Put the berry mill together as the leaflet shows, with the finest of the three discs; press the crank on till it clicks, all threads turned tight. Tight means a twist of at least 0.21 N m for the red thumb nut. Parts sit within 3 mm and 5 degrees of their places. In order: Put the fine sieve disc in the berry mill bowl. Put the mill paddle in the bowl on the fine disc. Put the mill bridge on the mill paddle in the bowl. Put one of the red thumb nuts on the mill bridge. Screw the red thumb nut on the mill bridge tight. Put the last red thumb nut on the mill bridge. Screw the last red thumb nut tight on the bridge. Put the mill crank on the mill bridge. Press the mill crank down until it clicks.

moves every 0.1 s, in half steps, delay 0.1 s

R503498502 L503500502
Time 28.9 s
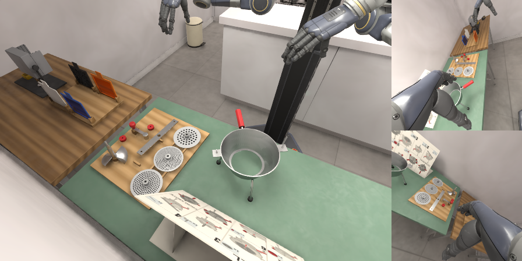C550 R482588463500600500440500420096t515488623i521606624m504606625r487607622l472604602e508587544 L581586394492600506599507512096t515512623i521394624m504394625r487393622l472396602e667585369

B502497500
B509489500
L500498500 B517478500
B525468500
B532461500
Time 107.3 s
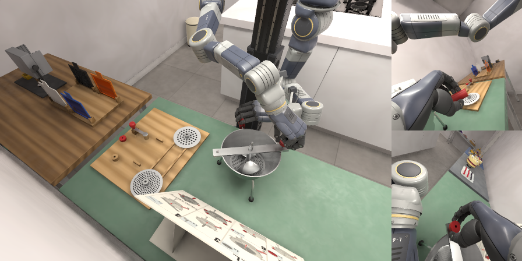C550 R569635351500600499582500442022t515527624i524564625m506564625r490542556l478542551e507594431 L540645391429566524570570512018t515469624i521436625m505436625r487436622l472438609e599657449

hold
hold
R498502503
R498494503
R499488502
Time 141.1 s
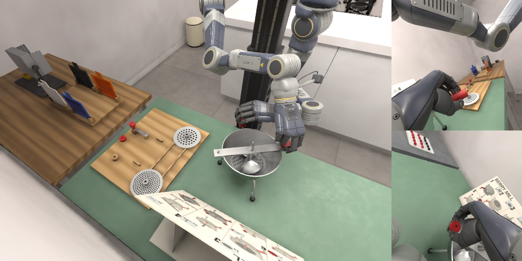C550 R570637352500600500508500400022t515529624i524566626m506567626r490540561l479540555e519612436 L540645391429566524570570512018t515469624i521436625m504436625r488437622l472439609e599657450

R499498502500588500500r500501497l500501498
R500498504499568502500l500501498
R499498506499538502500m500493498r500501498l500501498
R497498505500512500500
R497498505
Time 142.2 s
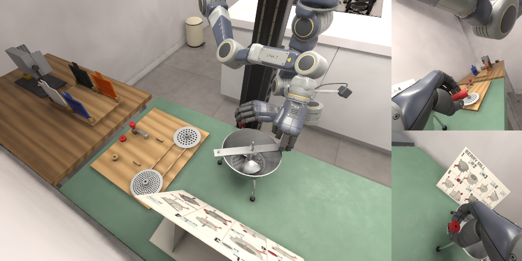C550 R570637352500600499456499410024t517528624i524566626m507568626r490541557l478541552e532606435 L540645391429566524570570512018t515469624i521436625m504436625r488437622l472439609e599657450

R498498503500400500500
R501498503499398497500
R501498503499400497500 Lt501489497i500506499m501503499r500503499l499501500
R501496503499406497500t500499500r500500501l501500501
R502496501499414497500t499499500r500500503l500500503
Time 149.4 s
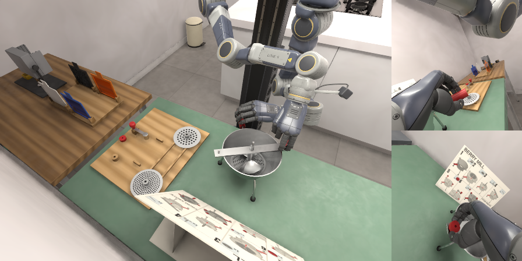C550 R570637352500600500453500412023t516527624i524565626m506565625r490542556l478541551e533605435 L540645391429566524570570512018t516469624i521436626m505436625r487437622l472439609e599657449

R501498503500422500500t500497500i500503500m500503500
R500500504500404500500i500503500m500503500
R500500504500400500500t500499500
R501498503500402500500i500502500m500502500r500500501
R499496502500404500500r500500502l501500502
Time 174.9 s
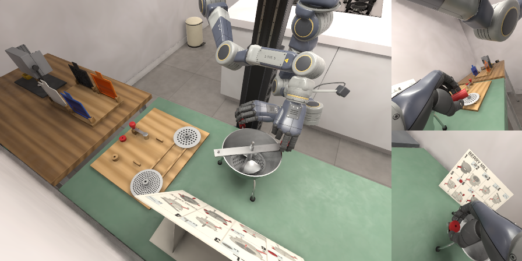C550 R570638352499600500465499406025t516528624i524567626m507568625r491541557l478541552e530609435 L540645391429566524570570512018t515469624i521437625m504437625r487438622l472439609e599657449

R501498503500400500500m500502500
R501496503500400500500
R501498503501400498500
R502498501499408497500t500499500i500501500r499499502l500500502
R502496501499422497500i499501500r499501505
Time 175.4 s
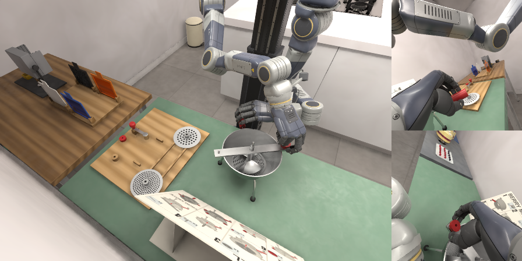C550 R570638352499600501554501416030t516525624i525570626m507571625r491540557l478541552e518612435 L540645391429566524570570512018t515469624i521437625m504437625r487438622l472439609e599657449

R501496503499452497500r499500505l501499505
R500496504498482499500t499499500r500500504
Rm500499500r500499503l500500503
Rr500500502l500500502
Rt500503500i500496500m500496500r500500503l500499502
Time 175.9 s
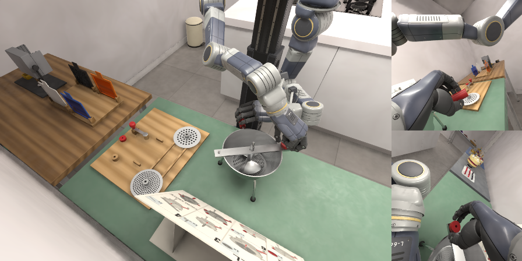C550 R570637352500600500582500442032t515524624i524571626m507571625r490540563l479540557e519607433 L540645391429566524570570512018t515469624i521437625m504437625r487438622l472439609e599657449

R499500502500502500500t500504500i500494500m500495500
R501500503500506500500t500504500i500494500m500494500
R500498504500508500500t500504500i500499499m500500499
R498498503500508500500t500499500i500498499m500498499
R498500503500506500500t501505499i500496499m500496498r500501499
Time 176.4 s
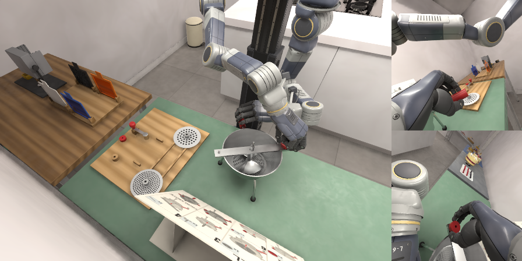C550 R570638352500600500579500439025t515527624i524567626m507568626r490540566l478539559e519607434 L540645391429566524570570512018t515469624i521437625m504437625r487438622l472439609e599657449

R498498503500510500500t501509498i499492499m499493498r500500497l501501498
R498498503500540500500t501512497i499492498m499492498
R498500503500574500500r500500497l501501497
R500500504500592500500t502511497i499492498m500493498r500500497
R500498504500598500500r500500497l500500498
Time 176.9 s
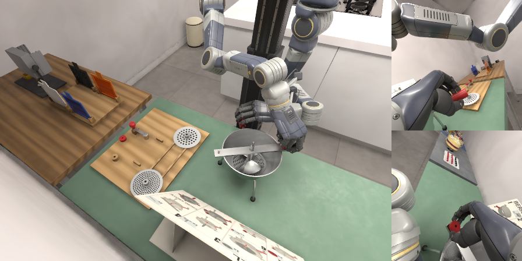C550 R570638352500600500549500413022t514529624i524566625m506566625r490540563l479540557e517612435 L540645391429566524570570512018t515469624i521437625m504437625r487438622l472439609e599657449

R500498504500598500500i498491498r500500497l500500498 Ll501502500
R501500503500598500500r500500497l500500498e549472493
R499498502499590502500
R498498503499580502500t501511497r500501497l500501498
R500498504500552500500
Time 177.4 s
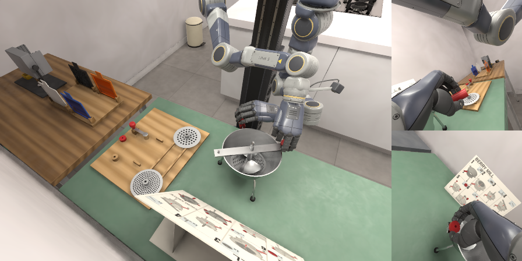C550 R570638352500600500464500407022t515528624i524565626m506565625r490540559l479540554e528609435 L540645391429566524570570512018t516469624i521437625m504437625r487438622l473439609e599657449

hold
Rm500495498r499501499l500501498
R497498505500500500500
hold
Rt501510497i499493498r500501499
R498498503500494500500t500504499i500497499m500498499
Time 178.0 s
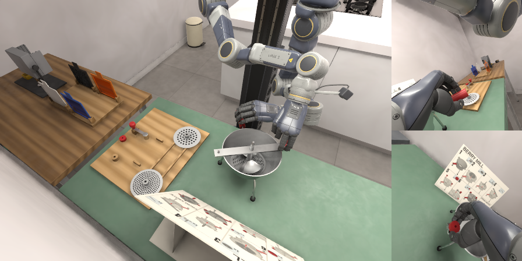C550 R570638352500600499450499414022t515528624i524565626m506565625r490541557l478542551e534605435 L540645391429566524570570512018t516469624i521437625m504437625r487438622l473439609e599657450

R498498503500486500500t500499500i500501500m500501500r500499500
R499500502501456498500t500498500i500502500m500502500r500499501l500500501
R499500502501420498500t499497500i499503500m500503500
R500498504500402500500t499497500i500503500m500503500
R500498504500400500500i500502500
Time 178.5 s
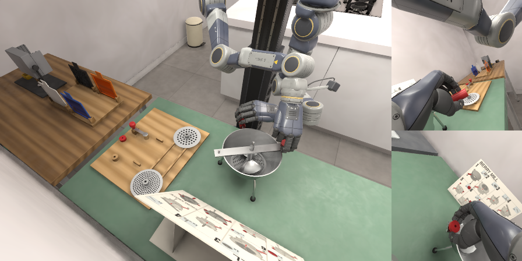C550 R570638352500600500490500401028t515525624i524568626m506568625r490541557l478542552e526611435 L540645391429566524570570512018t516469624i521437625m504437625r487438622l473439609e599657449

R501498503501402498500t500499500i500502500m500502500r500500502l501498502
R501498503501404498500r500501504l500499503
R501496503498410499500r500499505l501498505
R499496502498420499500r500499504
R501498503499446497500r500499505l501499504
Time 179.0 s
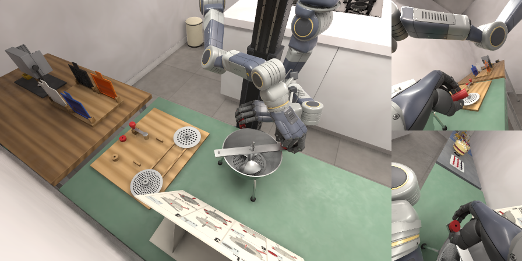C550 R570638352499600500570501429031t515524624i524570626m506570625r490541561l478540556e518611435 L540645391429566524570570512018t516469624i521437625m504437625r487438622l473439609e599657449

R501498503499476497500r500500502
Rr500500502
Rr500500501l500500501
Ri500497500m500498500r500500502l500500501
R501498503499502502500t500504501i500494500m500495500r500500501
R501498503499506502500t500504500i500494499
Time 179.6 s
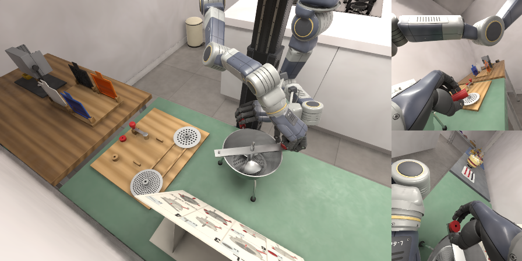C550 R570638352501600500582500442031t515524624i524570626m506570625r490540565l479539559e519607433 L540645391429566524570570512018t516469624i521437625m504437625r487438622l473439609e599657449

R500498504500508500500t500504500i500493499m500495500
R498500503500508500500t500501500i500498500m500499500 Lr500504499l499502500
R498500503500506500500t501506499i499496499m500497499r500500499l500500499
R498500503500508500500t501511497i499494498m500495497r500500497l501500497
R498500503500532500500t502514496i499493498m500494497
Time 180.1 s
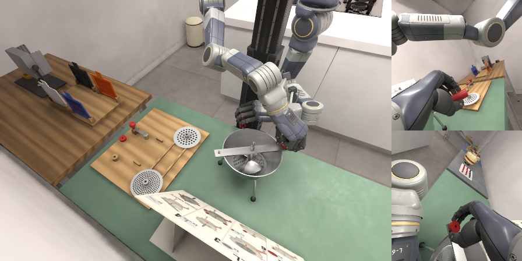C550 R570638352500600500578500438024t514526625i524565626m506566626r490540566l478539559e519608434 L540645391429566524570570512018t515469624i521437625m504437625r487438622l472439609e599657449

R498498503500568500500i499493498r500500497e486528510
R500498504500590500500i498492498m499493498r500500497l501500498
R500498504500596500500l501500498
R501498503500598500500r500500497l500500498
R499498502500600500500r500500497l500500498
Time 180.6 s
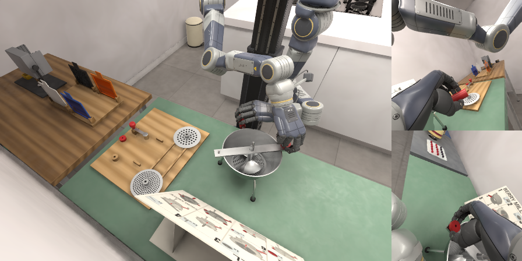C550 R570638352500600500528500404022t515529624i524565626m506566625r490540561l479539555e518613436 L540645391429566524570570512018t515469624i521437625m504437625r487438622l472439609e599657449

R498498503500594500500
R498498503499582502500r500501497l500501498
R498498503499556502500
R498498503500524500500
R498498503500506500500t501512497r499501499l500501499
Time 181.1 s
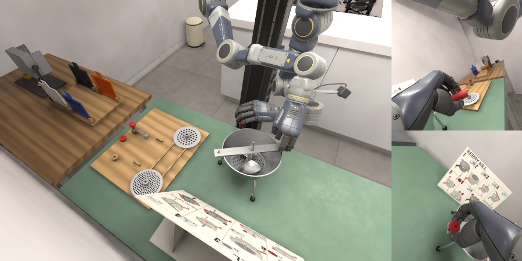C550 R570638352500600500452500412022t515528624i524565626m506565625r490541557l479540553e534605435 L540645391429566524570570512018t516469624i521437625m504437625r487438622l472439609e599657449

hold
Rm500495498
R500498504500496500500t500506499i500496499m500498499
R500498504500490500500t500499500i500501500m500501500r501500500
R498498503501462498500t500498500i500502500m500502500
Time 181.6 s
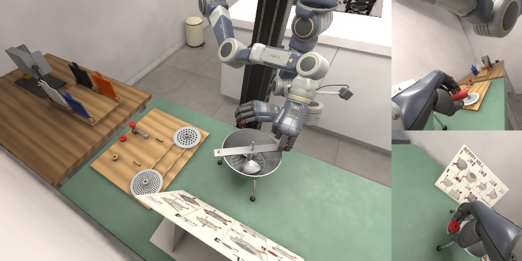C550 R570638352499600500451499413023t515528624i524565626m506565625r490541557l478541552e534605435 L540645391429566524570570512018t516469624i521437625m504437625r487438622l472439609e599657450

R499498502501426498500t500497500i500503500m500503500
R501500503501406498500t500497500i500502500m500503500l500499501e426538506
R500500504500400500500t500498500
R500498504498400499500i500502500r500499502
R501496503499402497500m500501500r499499504l501499502 Lt499489497m500502499r501504498l501501499
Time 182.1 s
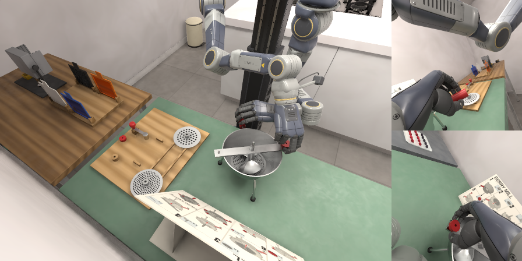C550 R570638352499600500532500405030t515524624i524569626m506569625r491541557l478540552e518613436 L540645391429566524570570512018t515469624i521437625m504437625r487438622l472439609e599657449

R502498501501408498500l501498503
R502496501500418500500r500500504
R501496503498440499500r500500502l500500502
R500498504498472499500r500500502l500500502
R500500504498492499500t500499500r500500502
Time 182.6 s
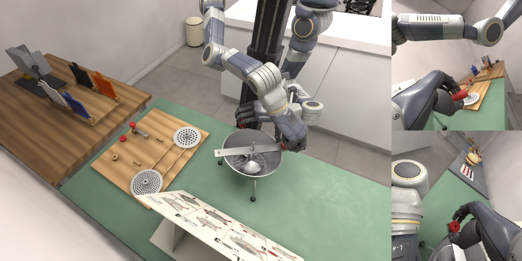C550 R570638352500600500581500441031t515524624i524570626m506570625r490540562l479539556e518607433 L540645391429566524570570512018t515469624i521437625m504437625r487438622l473439609e599657449

Rr500500502l500500502
Rr500500502
R499498502500502500500t500504500i500494500m501495500r500500503l500501503
R499498502500506500500
R500498504500508500500t500504500i500493500
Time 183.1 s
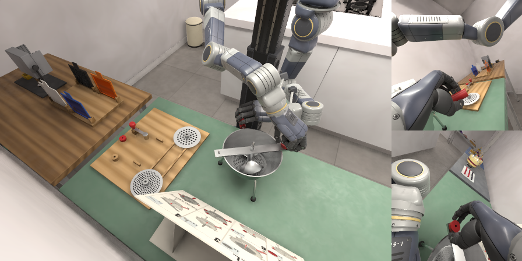C550 R570638352500600500581500442028t515525624i524568626m506568625r490540565l478539559e518606433 L540645391429566524570570512018t515469624i521437625m504437625r487438622l473439609e599657449

R498500503500506500500t500501500i499493500m499500500
R498500503500506500500t500503499i499497499m499497499r500500499l501500499
R498500503500508500500t501508498i499495498m500495498r500500497l501500498
R498500503502526501500t501513497i499494497m500493498l501500497
R498500503502562501500t501508498i499495498m500496498r500500497
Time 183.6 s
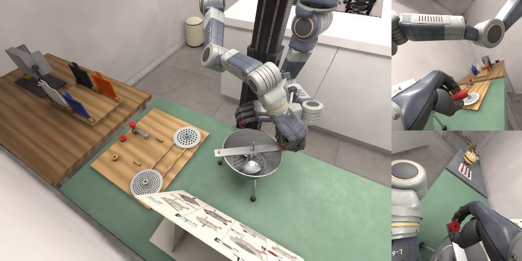C550 R570638352501600500576500435023t515527624i524565626m506566625r490540565l479539559e518608434 L540645391429566524570570512018t515469624i521437625m504437625r487438622l473439609e599657449

R500498504499586502500m500496499r500500497l500500497
R500498504499596502500r500500497
R500498504500598500500t501508498i499494498m500494498r500500497l500500498 Lr500503499l499501500
R499498502498598499500t502510498i499493498r500500497l501501498
R499498502498594499500t502508498l501501498
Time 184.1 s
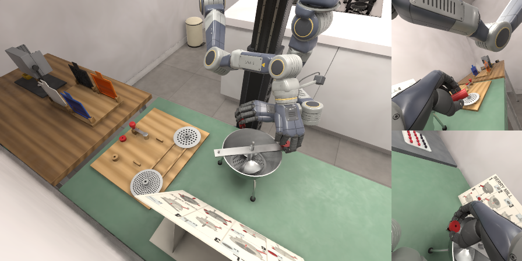C550 R570638352500600500504500400022t515528624i524565625m507566625r490540560l479540555e521613436 L540645391429566525570570512018t515469624i521437625m504437625r487438622l472439609e599657449

R498498503500586500500t501507499i499495499m499495499r500501497l500501498
R498498503500564500500l500500498
R500498504499532502500l500500498
Rt501509497i499494498m500495498r499501499l500501498
R497498505500500500500t501511497
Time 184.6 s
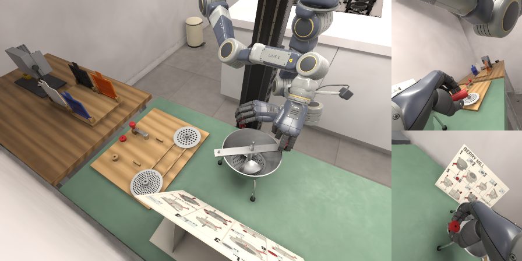C550 R570638352499600500450499414023t515528624i524565625m506566625r490541557l479541551e535605435 L540645391429566525570570512018t515469624i521437625m504437625r487438622l472439609e599657449

R498498503i498493498m500494498r499501499
R498498503500496500500t500506499i499496499m500497499
R498498503500490500500t500501500i500499500m499500500r501500500l500499500
R498498503500470500500t500499500i500501500m500502500e466516498
R498498503501436498500t500497500i500503500m500503500
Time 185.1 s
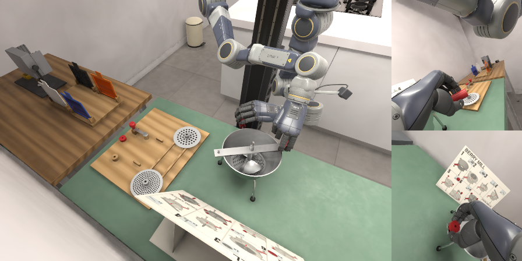C550 R570638352499600500455499411024t516527624i525566626m506566625r490542556l478541551e534606435 L540645391429566525570570512018t515469624i521437625m504437625r487438622l472439609e599657450

R501500503501408498500t499497500i500503500m500504500
R501498503501398498500
R501498503498400499500 Lr501503499l500502500
R501498503498402499500i500501500r499499502l501500501
R501498503499406497500l500499503
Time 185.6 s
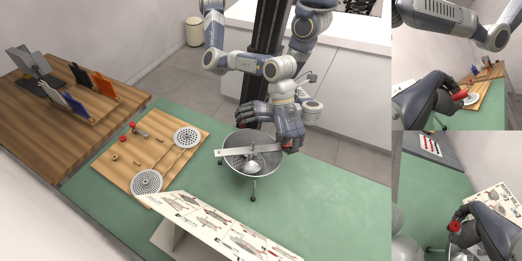C550 R570638352499600500537501407031t516524624i525569626m506570625r491541557l478541551e519613436 L540645391429566524570570512018t515469624i521437625m504437625r487438622l472439609e599657449

R499496502499416497500i499501500m501500500r499499506
R501496503498434499500r500499504l500499506
R502496504498464499500
Rr500500502
Rr500500502
